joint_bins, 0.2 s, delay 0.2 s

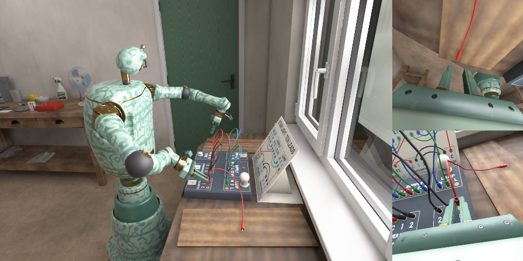R joints 78 46 -115 129 25 -97 -43, 471 -180 91, 83 0 -56, 1 -100 0, 10. L joints 78 57 -84 77 134 -123 -116, 444 409 92, -40 -2 -92, 1 -100 2, 26. Torso joints 314. Base. Camera 622 -1115 717, -17 91 -37, 98 16 -7

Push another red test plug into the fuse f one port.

128 128 128 128 128 128 128 0 127 128 128 129 127 130 128 60 128 128 128 128
